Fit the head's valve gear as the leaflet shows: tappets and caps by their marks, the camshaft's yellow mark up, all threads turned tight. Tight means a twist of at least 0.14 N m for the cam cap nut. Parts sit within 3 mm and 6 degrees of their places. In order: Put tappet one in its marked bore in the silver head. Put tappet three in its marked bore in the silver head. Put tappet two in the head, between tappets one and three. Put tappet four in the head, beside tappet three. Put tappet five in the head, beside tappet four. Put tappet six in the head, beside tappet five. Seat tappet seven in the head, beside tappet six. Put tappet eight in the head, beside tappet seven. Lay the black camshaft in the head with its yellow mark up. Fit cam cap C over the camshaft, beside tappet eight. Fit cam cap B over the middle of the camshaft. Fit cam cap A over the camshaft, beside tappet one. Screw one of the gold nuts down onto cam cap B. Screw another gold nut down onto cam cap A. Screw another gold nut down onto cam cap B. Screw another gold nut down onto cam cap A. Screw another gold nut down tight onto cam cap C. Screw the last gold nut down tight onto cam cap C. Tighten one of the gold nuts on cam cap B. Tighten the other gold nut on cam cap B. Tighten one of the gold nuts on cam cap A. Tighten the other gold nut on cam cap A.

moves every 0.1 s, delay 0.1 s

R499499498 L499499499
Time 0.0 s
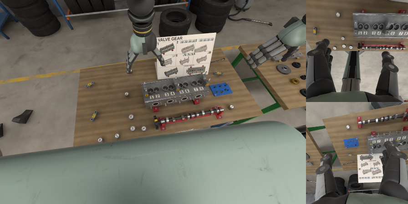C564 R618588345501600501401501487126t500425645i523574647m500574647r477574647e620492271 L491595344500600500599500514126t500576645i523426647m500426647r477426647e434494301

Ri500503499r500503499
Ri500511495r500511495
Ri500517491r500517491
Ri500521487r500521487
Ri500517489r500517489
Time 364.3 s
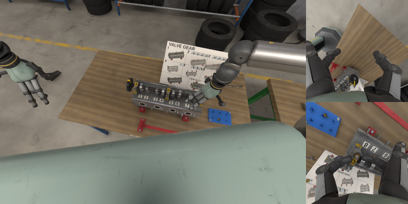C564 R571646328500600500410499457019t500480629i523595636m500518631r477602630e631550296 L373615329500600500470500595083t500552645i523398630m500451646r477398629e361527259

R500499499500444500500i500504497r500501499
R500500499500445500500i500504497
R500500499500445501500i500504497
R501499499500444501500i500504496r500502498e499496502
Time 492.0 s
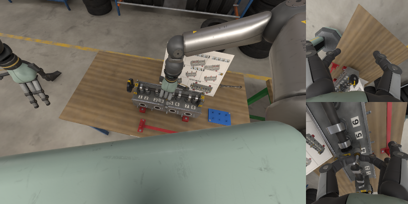C564 R521649339500600500458500409006t500488629i523581644m500512631r477581644e586545331 L373617329500600500470500595083t500552645i523398630m500451646r477398629e361528259

R501500498500513500500
R501500498500514500500t500523480i500498501m500466466
R500500498500514501500
R500500498500514501500
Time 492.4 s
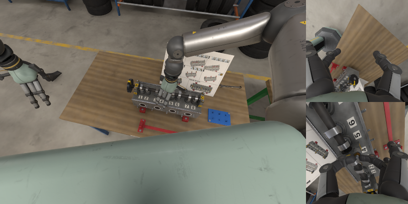C564 R521649339501600500443500418006t500488629i523579644m500512631r477579645e586545331 L373618329500600500470500595083t500552645i523398630m500451646r477398629e361529259

R500500498500514500500r500499500
R500500498500513500500
R500500498500508500500
hold
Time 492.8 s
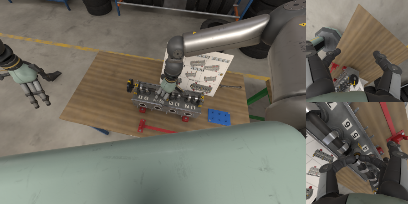C564 R521649339500600500427500432006t500488629i523579645m500512631r477578645e587547330 L373618329500600500470500595083t500552645i523398630m500451646r477398629e360529259

hold
R500500498500505501500
R500500498500511501500
R500500498500513500500
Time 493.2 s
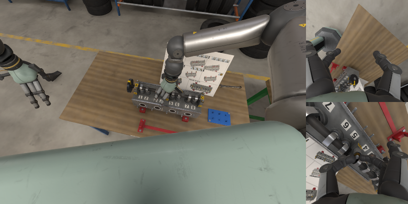C564 R522649339500600500423500436006t500488629i523579645m500512631r477578645e587547330 L373618329500600500470500595083t500552645i523398630m500451646r477398629e361529259

R500500498500513500500
R500500498500514500500
R499500498500514500500
R499500498500514500500
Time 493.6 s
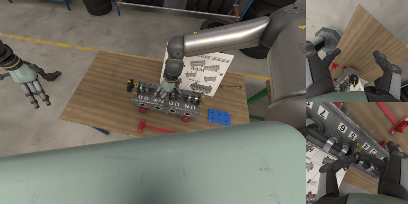C564 R522649339500600500412500453006t500488629i523579645m500512631r477578645e587548330 L373618329500600500470500595083t500552645i523398630m500451646r477398629e361529259

R499500498500512501500
R499500498500507501500
Re498498501
hold
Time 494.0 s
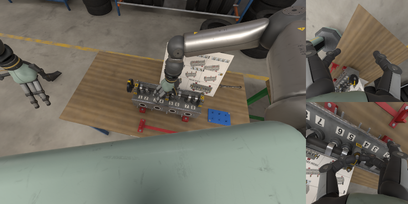C564 R522649339500600500405500469006t500488629i523579645m500512631r477578645e588549330 L373617329500600500470500595083t500552645i523398630m500451646r477398629e360529259

hold
R499500498500500500500
hold
hold
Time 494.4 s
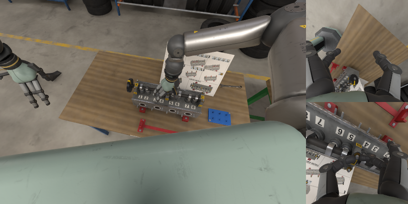C564 R522648339501600500405500469006t500488629i523579645m500512631r477578645e587547330 L373617329500600500470500595083t500552645i523398630m500451646r477398629e360528259

R499500498500504501500
R499500498500509501500
R499500498500511500500
R499500498500512500500
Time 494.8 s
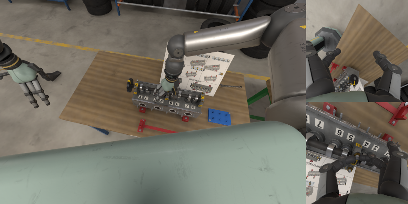C564 R522648339500600500403500476006t500488629i523579645m500512631r477578645e588548330 L373617329500600500470500595083t500552645i523398630m500451646r477398629e360528259

R499500498501511501500e497496501 Le501500503
R499500498501511501500e496491502 Le501500503
R499500498500511500500
R499500498500511500500
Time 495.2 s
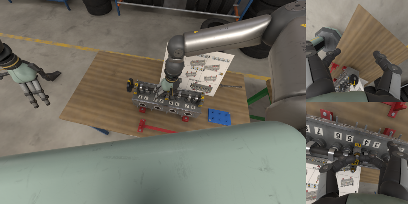C564 R522649339500600501400500493006t500488629i523579645m500512631r477578645e587546330 L373617329500600500470500595083t500552645i523398630m500451646r477398629e360529259

R499500498500507501500
hold
hold
R501499499
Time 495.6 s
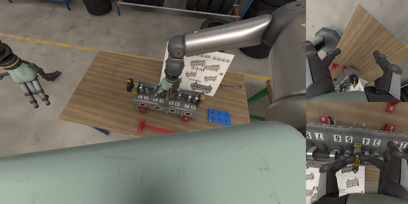C564 R522649339500600500400500504006t500488629i523579645m500512631r477580644e587547330 L373617329500600500470500595083t500552645i523398630m500451646r477398629e360529259

hold
hold
hold
hold
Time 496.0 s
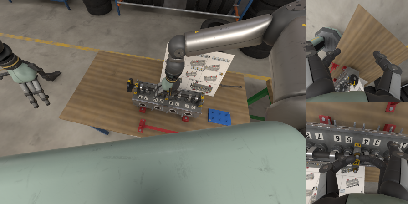C564 R522649339500600500400500504006t500488629i523579645m500512631r477580644e588547330 L373617329500600500470500595083t500552645i523398630m500451646r477398629e361529259

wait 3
Rt500518487m500472478
Rt500506497m500490495r500499500
Rt500499500m500500501r500501500
Rm500501500r500501500
Rt500499500r500500501
Rt500498500m500502500r500499500
R502500499t500496500m500504500
Rt500493500i500509495m500506500r500508495
Ri500514492m500504500r500507496
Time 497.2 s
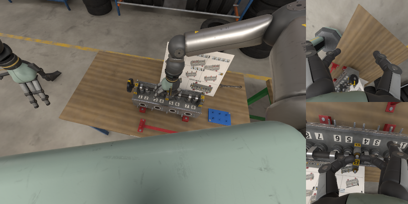C564 R522649339500600500400500504011t500485629i523579645m500515631r477580644e588547330 L373617329500600500470500595083t500552645i523398630m500451646r477398629e361529259

Ri500514492r500517490
Ri500513492r500512492
Ri500510492r500511492
Ri500508493r500507494
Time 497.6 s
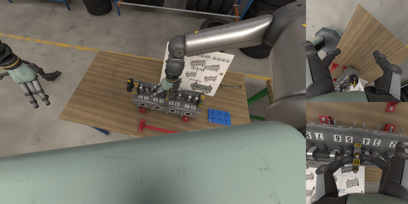C564 R522649339500600500400500504019t500480629i523596635m500518631r477596635e588547330 L373617329500600500470500595083t500552645i523398630m500451646r477398629e361528259

Rr500506495
hold
Ri500507494
Rt500501500
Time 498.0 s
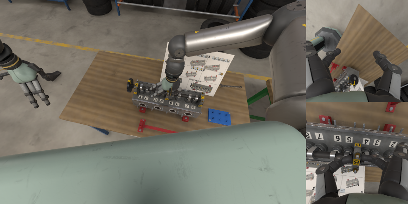C564 R522649339500600500400500504020t500480629i523598633m500518631r477602629e588547330 L373617329500600500470500595083t500552645i523398630m500451646r477398629e361528259

R500499499500498500500i500504496
R499499498500492500500
R498499497500483500500
R499499497500470500500
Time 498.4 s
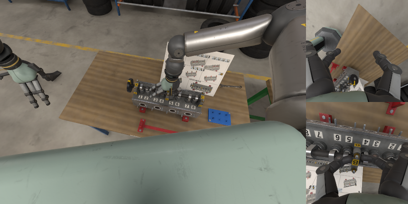C564 R522648339500600500400500495019t500481629i523602630m500518631r477602629e588546330 L373617329500600500470500595083t500552645i523398630m500451646r477398629e361528259

R500499498500459500500
R501499499499455500500e494490502
R501500499499458500500t500502500m500497500
R502501499500467500500t500505500m500494500
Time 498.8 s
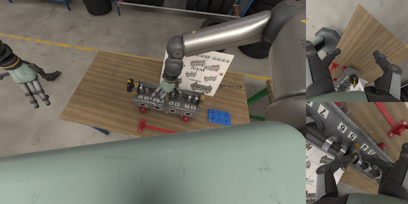C564 R521649339500600500425500434018t500481629i523602629m500517631r477602629e585544331 L373618329500600500470500595083t500552645i523398630m500451646r477398629e361529259

R501502499500478500500
R501501499500490500500t500504500m500494500
Rt500498500m500494500
Rm500494500
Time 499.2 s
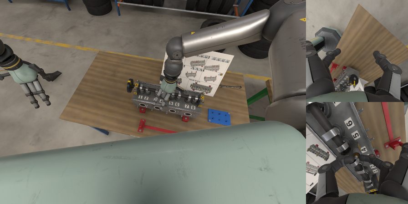C564 R521650339501600500440500420009t500485629i523602629m500512631r477602629e585543331 L373618329500600500470500595083t500552645i523398630m500451646r477398629e361529259

Rt500502498i500499501m500494496r500499501
Rt500504498i500498502m500496496r500498502
Rt500506498m500496497r500497503
Ri500497503r500496503
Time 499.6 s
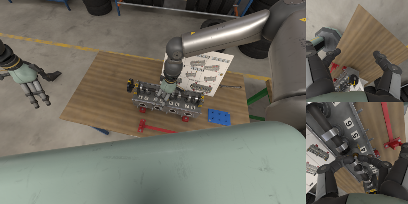C564 R521650339501600500439500420008t500483629i523601630m500509630r477601630e585543331 L373618329500600500470500595083t500552645i523398630m500451646r477398629e361529259

Ri500497503
Ri500497503m500494498r500498502
hold
Rt500505498i500500499m500493497r500498502
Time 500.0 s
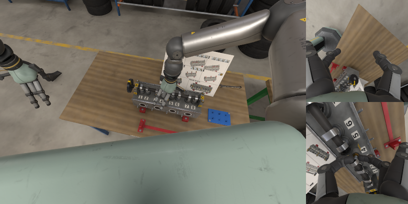C564 R521650339501600500439500420007t500484629i523598633m500510631r477598633e585543331 L373618329500600500470500595083t500552645i523398630m500451646r477398629e361529259

Ri500501499r500499500
hold
Rt500506497i500502498m500492496r500499500
hold
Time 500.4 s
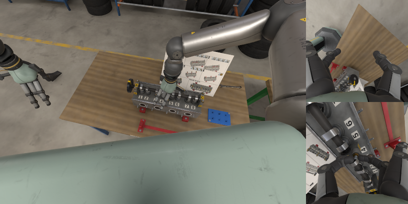C564 R521650339501600500439500420007t500484629i523596635m500510631r477597634e585543331 L373618329500600500470500595083t500552645i523398630m500451646r477398629e361529259

Rt500507496i500502498m500491495r500498502
hold
Rt500508496m500489494r500498502
hold
Rt500509495i500503497m500488493r500498501
hold
Rt500510494m500486492r500499501
hold
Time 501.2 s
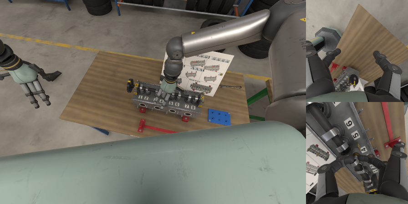C564 R521650339501600500439500420007t500485629i523593637m500510631r477593636e585543331 L373618329500600500470500595083t500552645i523398630m500451646r477398629e361529259

Rt500511494i500504497m500485491r500499501
hold
Rt500512493i500503497m500483490
hold
Ri500501499m500482488r500499501
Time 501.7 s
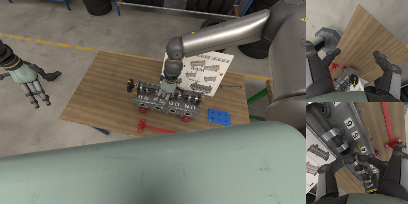C564 R521650339501600500439500420007t500485629i523594636m500510631r477592638e585543331 L373618329500600500470500595083t500552645i523398630m500451646r477398629e361529259

Rt500513492m500481488r500498501
hold
Rt500514491m500480486r500499500
Ri500503498m500479486r500499501
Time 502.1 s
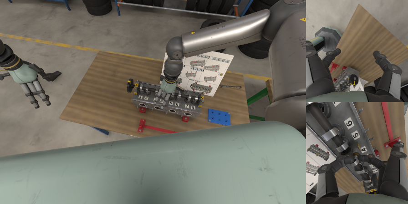C564 R521650339501600500439500420007t500485629i523592638m500510631r477590639e585543331 L373618329500600500470500595083t500552645i523398630m500451646r477398629e361529259

hold
Rt500515490m500478484r500498501
hold
hold
R501501499500503500500t500516489i500499500m500476483r500499500
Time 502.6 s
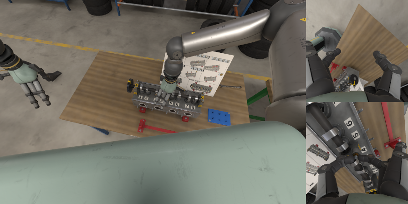C564 R521650339501600500439500420007t500485629i523594636m500510631r477588640e585543331 L373618329500600500470500595083t500552645i523398630m500451646r477398629e361529259

R501501499500507500500
R501501499500509500500t500517488i500499500m500475481r500499501
R501501499500509500500t500518488i500495503r500499501
R501501499500506500500i500493504m500474480
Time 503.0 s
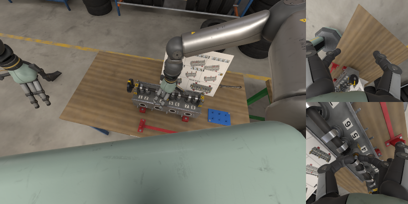C564 R521650339501600500433500426007t500485629i523593637m500509631r477587640e585544331 L373618329500600500470500595083t500552645i523398630m500451646r477398629e361529259

hold
Rt500519487i500495503m500473479r500498501
Rt500519486m500472478
hold
Rt500520485i500498501m500471476r500498501
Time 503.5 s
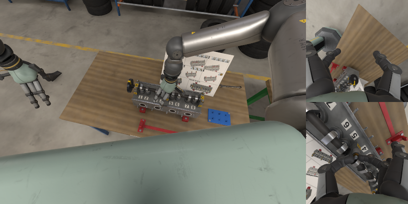C564 R521650339501600500429500429007t500485629i523585641m500510631r477585641e585544331 L373618329500600500470500595083t500552645i523398630m500451646r477398629e361529259

R501501498500501501500
R501501498500506500500
R501501498500511500500t500521484i500499501m500470474r500498501
R501501498500514500500
R501501498501514500500i500498501m500469473
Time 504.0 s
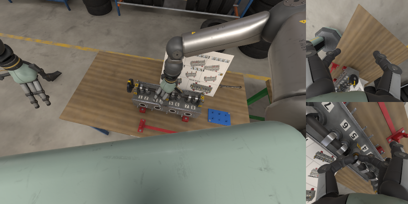C564 R521650339500600500424500435006t500485629i523584642m500510631r477584642e586545331 L373618329500600500470500595083t500552645i523398630m500451646r477398629e361529259

R501501498500514500500t500522483m500468472r500498501
R501501498500514500500e498502500
R501501498500514500500t500523482i500499501m500468470
R501501498500513500500
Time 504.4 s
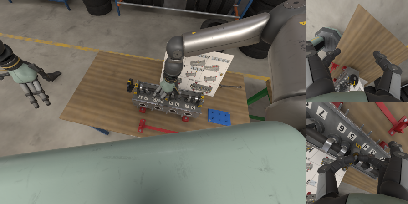C564 R521648339500600500411500455006t500485629i523582643m500510631r477581643e586544331 L373616329500600500470500595083t500552645i523398630m500451646r477398629e361529259

R501501498500509500500t500523481i500498501m500467469r500498501
hold
Rt500524480m500466467r500498501
hold
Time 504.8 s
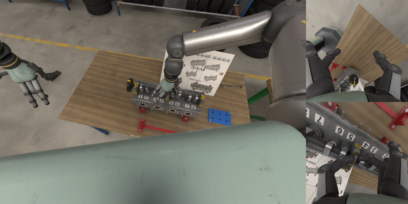C564 R521648339500600500407500464006t500485629i523580644m500510631r477580644e586545331 L373616329500600500470500595083t500552645i523398630m500451646r477398629e361528259

Ri500499500m500465466r500498501
hold
R501501497500501500500
R501501497500505500500
R501501497500509500500
R501501497500512500500
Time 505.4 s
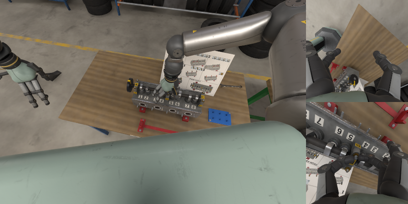C564 R521648339501600500405501469006t500485629i523578645m500510631r477578645e586545331 L373616329500600500470500595083t500552645i523398630m500451646r477398629e361528259

R501501497500512500500
R501501497500512501500
R501501497500512501500
R501501497500512500500
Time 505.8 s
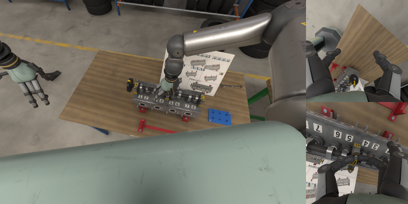C564 R521648339500600500401500485006t500485629i523578644m500510631r477578645e587546330 L373616329500600500470500595083t500552645i523398630m500451646r477398629e361528259

R501501497499511500500
R501501497499507500500
R501501497500503500500
hold
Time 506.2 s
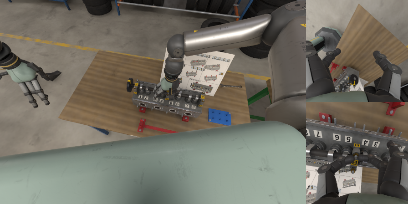C564 R521648339500600500400500497006t500485629i523578644m500510631r477578645e587547330 L373616329500600500470500595083t500552645i523398630m500451646r477398629e361528259

R501501497500501500500
Re497497501
hold
hold
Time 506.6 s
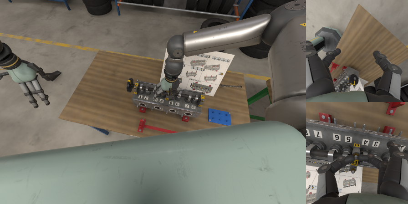C564 R521649339500600500400500498006t500485629i523578644m500510631r477578645e587547330 L373617329500600500470500595083t500552645i523398630m500451646r477398629e361529259

R501501496500504500500
R501501497500506500500
R501501496499505500500
hold
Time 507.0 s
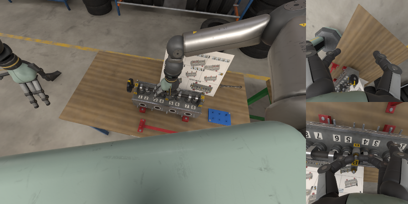C564 R521649339500600500400500503006t500485629i523578644m500510631r477578645e587547330 L373617329500600500470500595083t500552645i523398630m500451646r477398629e361529259

R501501496500501500500
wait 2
Lt500501500m500499500
Lt500507502m500493502
Lt500515502m500484502
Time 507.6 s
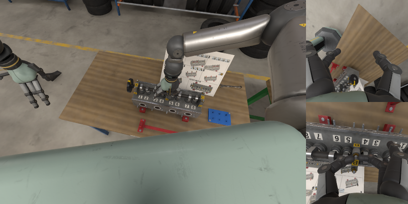C564 R521649339500600500400500504006t500485629i523578644m500510631r477578645e587547330 L373617329500600500470500595083t500552645i523398630m500451646r477398629e361529259

Lt500518501m500479500
Lt500516499m500483498
Lt500512498m500490498
hold
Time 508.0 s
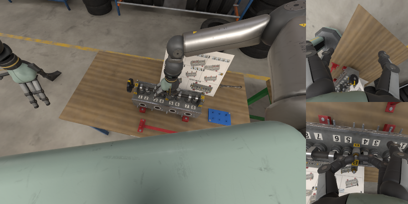C564 R521649339500600500400500504006t500485629i523578644m500510631r477578645e587547330 L373617329500600500470500595120t500569647i523398630m500430647r477398629e361529259

hold
hold
R503490497 L511501500500502500500t500497500m500504500
R507479498499500500500e506481498 L522503503500504500500t500493500m500508500
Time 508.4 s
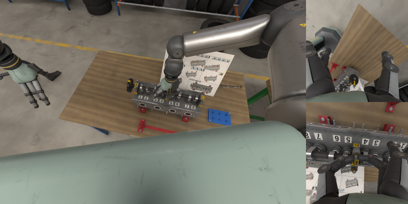C564 R521649339500600500400500504006t500485629i523578644m500510631r477578645e587547330 L373617329500600500470500595126t500575645i523398630m500426646r477398629e361529259

R517471501500496500500t500524478i500499501m500465462e512471494 L530504504500505500500t500490500m500510500
R530471505500490500500t500521484m500467466e523473488 L534504504501505500500t500489500m500511500
R536480507500480501500m500468469 L535506504500505500500t500491500m500511500
R538485510500473500500 L533505506500505500500t500492500m500511500
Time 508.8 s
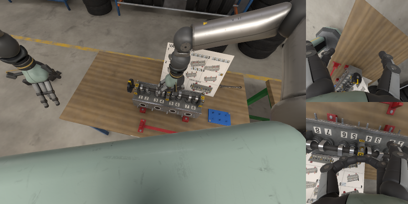C564 R528640340500600500400500496000t500492626i523578645m500503628r477578645e594538328 L385620331500600500476500597111t500566645i523398630m500437647r477398629e363528264

R525491507500481500500t500521483m500468467 L521503504500504500500t500494499m500511500
R509497502t500522483 Lt500494499m500511500
L499500499t500494500m500512497
R498499498500500499500t500521483i500499500m500468467r500499501 Lt500492500m500512492
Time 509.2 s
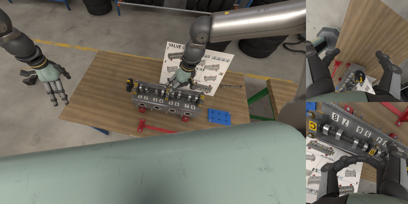C564 R537635343499600500404499470000t500493627i523578645m500503629r477578645e601534322 L393620333499600499481500598090t500558645i523398630m500450647r477398629e364527269

Rt500517485i500495502m500472472r500493503 Lt500491500m500512488
Rt500514488i500493503m500476478 Lt500491499m500510487
Rt500510491i500493503m500481483r500493503 Lt500491496m500510491
Rt500506494i500493503m500486488r500493502 Lt500491493m500510495
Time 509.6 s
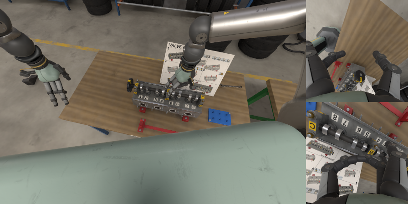C564 R538635343500600500405500470000t500493627i523574647m500503630r477574647e602534323 L393621333500600500481500598066t500550645i523398630m500466635r477398629e365527269

Rt500503496i500494502m500492493r500493502 Lt500491490m500510498
Rt500499499i500495501m500498498 Lt500490487m500505499
Rt500496501i500501499m500503501r500501499 Lt500490489m500505500
Ri500512495r500512496 Lt500491493m500504500
